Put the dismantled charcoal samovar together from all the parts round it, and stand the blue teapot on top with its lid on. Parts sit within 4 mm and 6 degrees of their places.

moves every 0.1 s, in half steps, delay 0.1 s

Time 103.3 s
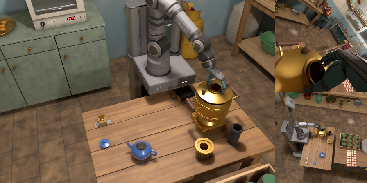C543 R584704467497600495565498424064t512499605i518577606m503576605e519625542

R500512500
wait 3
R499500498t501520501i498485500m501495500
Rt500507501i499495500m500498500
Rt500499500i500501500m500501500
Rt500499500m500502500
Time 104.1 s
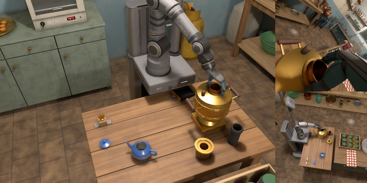C543 R584706467497600495565498424068t512497605i518579606m503577605e520625541

Rt500499500i500502500m500502500
Rt500499500i500502500m500503500
Rt500495499i500507500m500507500
Rt501493498i500505500m500510500
Rt501493498i500505499
Rt501497499m500504500
Rt500501500
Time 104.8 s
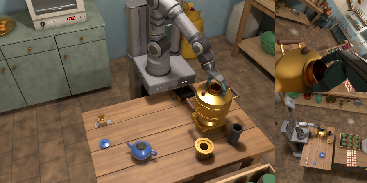C543 R584706467497600495565498424081t513490603i518584606m503587605e520625541

Rt500502501
R498496499
R498476499
R499452498
R501434498
R501434498
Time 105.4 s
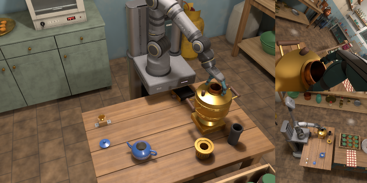C543 R584701467497600495565498424081t513491604i518584606m503588605e518625543

R500454500
hold
hold
hold
R501480482505496495500t500503501i500501500m500497500
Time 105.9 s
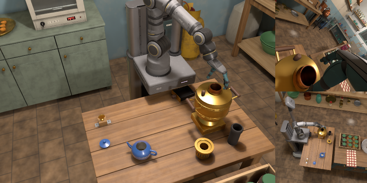C543 R584693467497600495565498424081t513491604i518584606m503588605e516626544

R505460464509494490500i500502499m500499500
R514440438517490484500t500512503i499496501m500496501
R523434421520486480500t500503500i500499499m500497500
R536440404523484477500t500507501i500499500
R544456396523484477500t500497499i500505499
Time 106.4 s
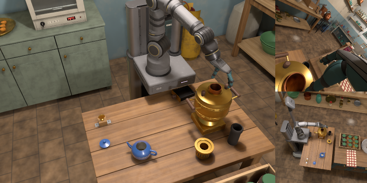C543 R587683457506600506570500429071t513498605i518580607m503584606e525626535

R551488393523484475500t500499500i500504499
R554520396525484476500t500509501i500498500m500496500
R549556409525484476500t500498499i500501499m500499500
R543584424526484478500t500504501i500500499m500497500
R533604445526484478500t500493498i500508498m500502500
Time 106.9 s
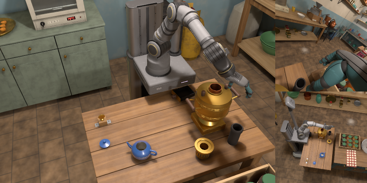C543 R599685436521594527579500438065t513501606i517578607m503581605e546638509

R525614459528484479500t500498500i500506499m500501500
R518620472528486479500t500509500i500499500m500497500
R513622481528486480500t501521501i500490502m500493500
R509622490527486482500t501524500i500487502m500492500
R507618496527486484500t500489498i500505498m500504500
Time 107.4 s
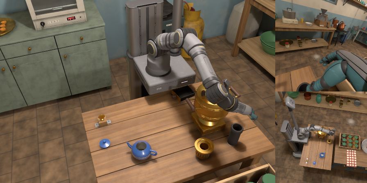C543 R605710429529582549586500449052t513512607i517576608m503577605e548659489

R502600501524488486500
R499578502520490489500t499480498
R499544502
hold
R500502500
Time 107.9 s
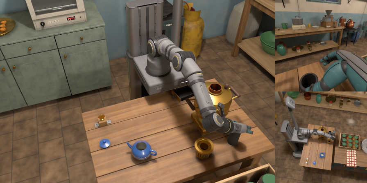C543 R606729429531571563590500456073t512497605i517583605m503582605e547675482

hold
hold
R502514509
R508532517500498500500e513502505
R510544523e517502507
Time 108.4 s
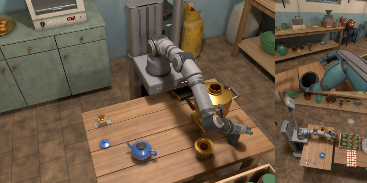C543 R606731430531571563590500456073t512497605i517583605m503582605e547675482

R512546526
R508542523
R508534519
R504520509
R501510504
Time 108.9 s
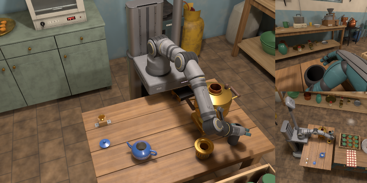C543 R609740435531571564590500457073t512497605i517583605m503582605e550676483

hold
hold
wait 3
R498496499
hold
hold
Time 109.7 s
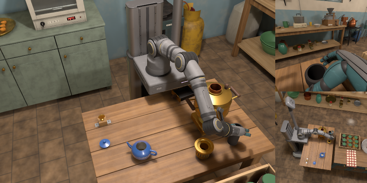C543 R609740435530571563590500457073t512497605i517583605m503582605e550676483

hold
Rt500502500i500497500m500497500
Rt500508500i500492500m500492500
Rt500512500i500488500m500488500
Rt500511500i500488500m500488500
Rt500503500i500499500m500500499
Rt500504500i500499500m500502499
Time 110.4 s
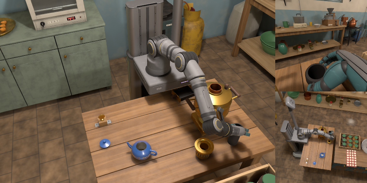C543 R609740435530571564590500457052t512506605i517571605m503570605e550676483

Rt501514499i500493500m500499499
Rt501523497i500486499m500494499
Rt501521498m500494500
Rt502524495i500481497m500489499
Ri499480497
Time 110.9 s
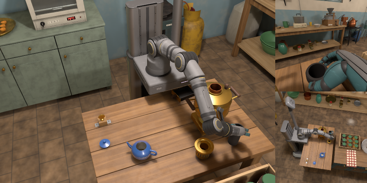C543 R609740435530571564590500457049t512510605i518572605m503572605e550676483

Rt502524495
Rt502525495i499482498
hold
R499496502
R499474502
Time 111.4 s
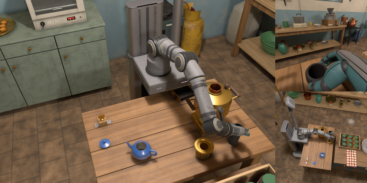C543 R609740435530571563590500457049t513509604i517570605m503570605e550675483

R499446502
R499410502
R499386502
R498370506
R498366508
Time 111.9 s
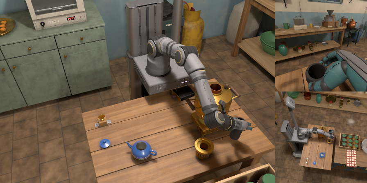C543 R609724436530571563590500456049t513509604i517570605m503570605e549664487

R495366513
R492366516e493446533
R488368522e493446535
R484370529
R475374539
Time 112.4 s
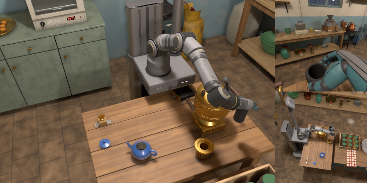C543 R607694439530571563590500456049t513509604i517570605m503570605e547651494

R464382549
R450398563
R436418576
R423450587
R418476590
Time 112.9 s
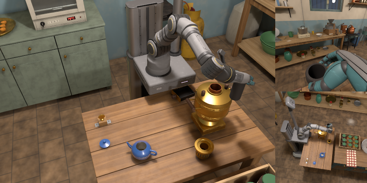C543 R598671452531571563590500456049t513509604i517570605m503570605e538635510

R427500580
R441510561502498501500
R464510534
hold
R496502501
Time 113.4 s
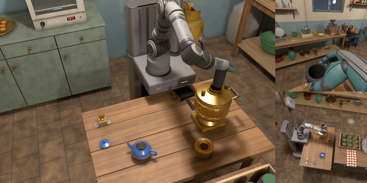C543 R584671467531571564590500456049t513509604i517570605m503570605e531628522

hold
hold
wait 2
R498502499496500499500
R496508501492500498500
R495516503
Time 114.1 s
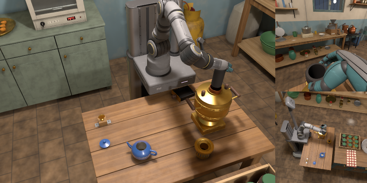C543 R584672467531572563590499457049t513509604i517570605m503570605e531628522

R496522501
R498528499
R499534498
R499548498
R498560499
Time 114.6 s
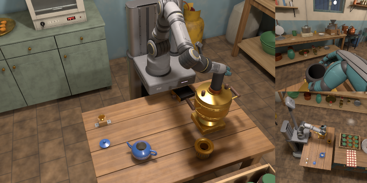C543 R584679467531573562590498457049t513509604i517570605m503570605e531629522

R498568499
R498572499
R499568498
R499562498
R499548498
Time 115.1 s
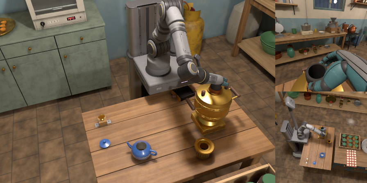C543 R584695467531572562590498457049t513509604i517570605m503570605e533631517

R498536499
R498520499
hold
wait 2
Rt500513499i500491500m501496500
Rt500499500i500499500m500499500
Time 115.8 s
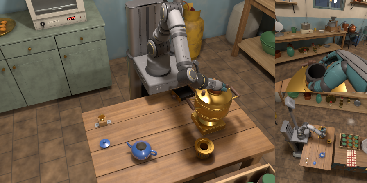C543 R584699467531573561590498457049t513509604i517571606m503570605e534631515

R500500500i500501500m500501500
Rt500499500i500501500m500501500
Rt500499500i500502500m500502500
Rt500498500i500503500m500503500
Rt500491500i500508500m500509500
Rt500489500i500510500m500510500
Rt500493500i500506500m500507500
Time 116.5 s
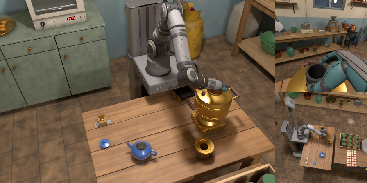C543 R584700467531573561590498457064t512501605i518578606m503577605e534631515

hold
R496488493
R490468483t500501500
R484450473
R483442471
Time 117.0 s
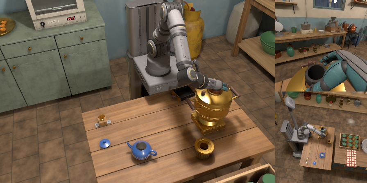C543 R583696465531573561590498457072t512497605i518582606m503581605e533631515

R486454476
R491472485
hold
hold
hold
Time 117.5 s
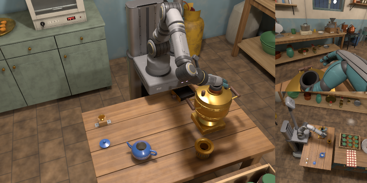C543 R581689461531573561590498457072t512497605i518582606m503581605e533631515

hold
hold
R501500498
R501502498
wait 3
R487508478502510499500t500497500i500503500m500503500e507506489
R475518454505520495500t500493499i500507499m500507500
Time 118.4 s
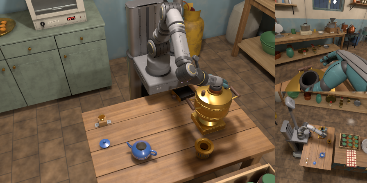C543 R581690461532572561590498456073t512496605i518583606m503582605e533632514

R461536430508532494500
R449552420510538492500
R441566416512542493500
R440572420513544491500
R441576425511544490500
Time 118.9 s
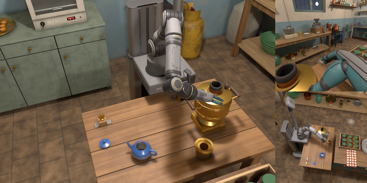C543 R571701443552565555574499432081t512491604i518588605m503588605e533638503

R444580429509544490500
R445586434509544490500
R448592437507544487500
R451596444507544487500e487554449
R455600451507544487500
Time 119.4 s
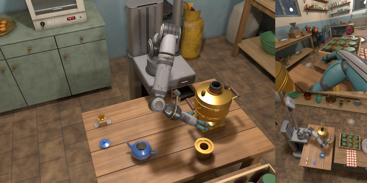C543 R560720428574556538547499412081t512490604i518588605m503588605e530649491

R459606460505544487500
R465610468504544486500
R472616480504544486500
R482614491504544486500
R489600501503538488500
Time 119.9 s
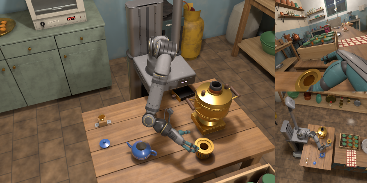C543 R553745420588546513515499401081t512490604i518588605m503588605e525663482

R495578505502530492500
R498546506e503530488
hold
R499502502500502500500
R500498500
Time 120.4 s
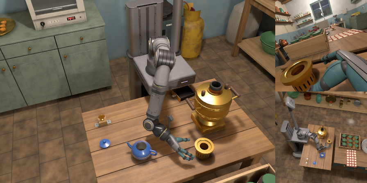C543 R552755421591542501501500400081t512490604i518588605m503588605e525669479

hold
R504500499
R518508501
R533516500
R548522500498498499500
R552522499
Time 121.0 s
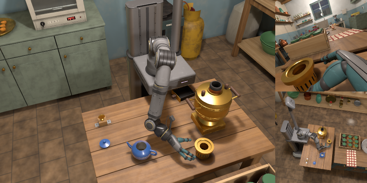C543 R556757421591542501501500400081t512490604i518588605m503588605e527670479

R548516498
R541512501
R537510501
R533508500
R521504499
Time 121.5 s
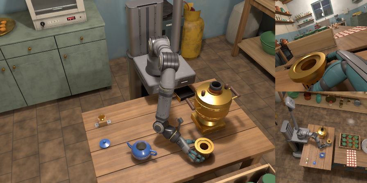C543 R566760421591542501502499400081t512490604i518588605m503588605e530673478

R510502501
R502500501
hold
hold
Rt500508501i500494501m500494500
Rt500514501i500489501m500489500
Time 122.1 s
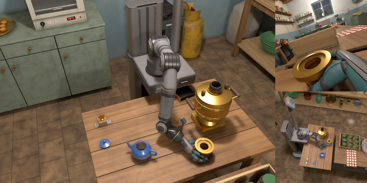C543 R568761421591542501502499400081t513492604i518587605m503587605e531673478

Rt500514500i500489500m500488500
Rt500506500m500490500
Rt500496500i500505499m500495500
Rt500507500i500499500m500499500
Rt501519500i500492501m500497500
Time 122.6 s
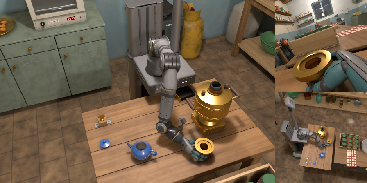C543 R568761421591542501502499400064t513500605i518579605m503575605e531673478

Rt501528497i500484500m500493499
Rt502526497i500485500m500489499
hold
Ri499485500m501488499
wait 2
R499478498
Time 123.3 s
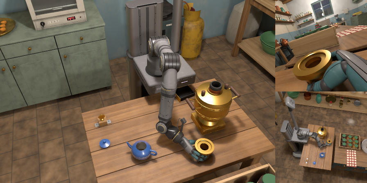C543 R568761421591542501502499400058t513505605i517576606m504576605e531673478

R497452495500498500500
R498418493500494500500
R498396491500490500500
R505382489500488500500
R513378489500488500500
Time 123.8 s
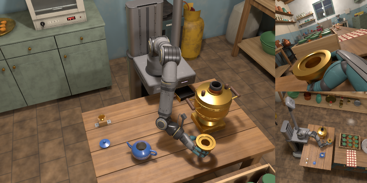C543 R568746420591542505505499400058t513505605i517576606m504576605e530660483

R525380492500488500500
R535380493501488498500
R545384495501486498500
R551386495501486498500
R559392497500488500500e520460542
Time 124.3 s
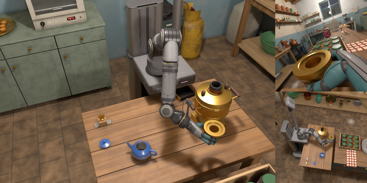C543 R575720418590542513515500401058t513505605i517576606m504576605e532646494

R562398500500488500500
R558418501500490500500
R545438502500492500500
R527464499
hold
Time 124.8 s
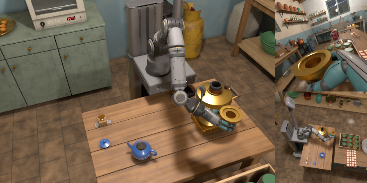C543 R587701419588542521523500403058t513505605i517576606m504576605e535641500

hold
hold
Rt500525497i500485500m500489499
B495497500
B485491500
B472484500
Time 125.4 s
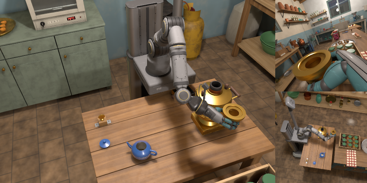C543 R588700419588542521523500403058t512505605i518575606m503576605e533641502

B462478500
R495496505 B453473500
B448469500
Rt502525497 B444467500
B443466500
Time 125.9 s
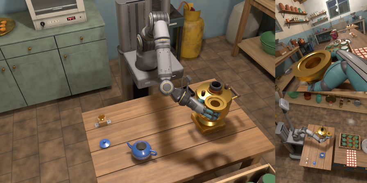C543 R568700437588542521523500403058t512505605i518575606m503576605e512641520

B444467500
B449470501
B455474501
B464479500
Rt503525497 B474485500
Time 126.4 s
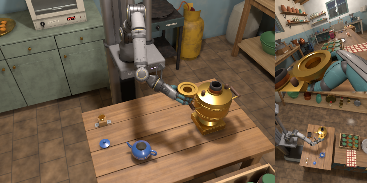C543 R544700457588542521523500403058t512505605i518575606m503576605e490641539

B486491500
hold
hold
hold
hold
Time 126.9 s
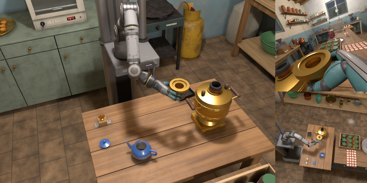C543 R540700461588542521523500403058t513505605i518575606m503576605e487641542

hold
hold
hold
R520478501500496500500
R543458503500494500500
R575436507500490500500
